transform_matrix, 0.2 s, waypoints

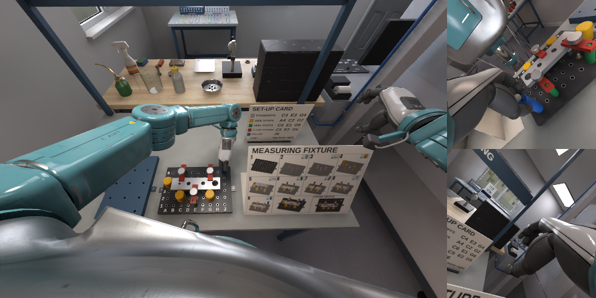R 501 -269 384, 56 0 -83, 83 0 56, 65, tips 15 6 125, 24 87 125, 7 87 126. L 426 99 94, 0 -1 -100, 98 20 0, 18, tips 17 -29 125, 24 -63 126, 7 -62 126. Base. Head 14 53. Camera 96 18 660, 58 15 -80, 25 -97 0
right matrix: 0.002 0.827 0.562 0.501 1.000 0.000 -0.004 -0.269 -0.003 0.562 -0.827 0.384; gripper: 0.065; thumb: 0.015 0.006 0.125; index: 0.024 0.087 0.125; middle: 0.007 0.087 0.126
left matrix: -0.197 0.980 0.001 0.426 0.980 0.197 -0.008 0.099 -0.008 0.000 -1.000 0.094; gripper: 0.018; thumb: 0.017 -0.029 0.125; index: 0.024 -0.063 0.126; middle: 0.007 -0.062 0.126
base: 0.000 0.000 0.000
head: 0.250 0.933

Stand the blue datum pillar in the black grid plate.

right matrix: 0.000 0.834 0.551 0.502 1.000 0.001 -0.001 -0.269 -0.001 0.551 -0.834 0.384; gripper: 0.066; index: 0.024 0.086 0.125
left matrix: 0.262 0.965 -0.003 0.426 0.965 -0.262 0.001 0.099 0.000 -0.003 -1.000 0.096; gripper: 0.004; thumb: 0.015 -0.044 0.120; index: 0.023 -0.056 0.124; middle: 0.006 -0.052 0.121
base: 0.000 0.000 -0.001
